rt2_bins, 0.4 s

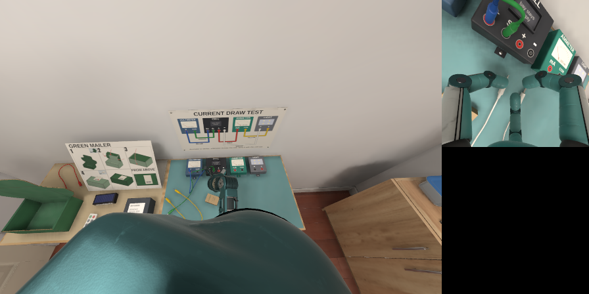R 383 206 56, 52 8 -85, 55 -79 26, 25, tips 0 -21 137, 18 11 136, -18 10 136. Base. Head 31 54. Camera 92 38 847, 50 30 -81, 52 -85 0

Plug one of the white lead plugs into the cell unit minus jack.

0 124 123 104 127 129 126 212 128 128 128 128 128 128 128 128 128 128 128 128 128 128
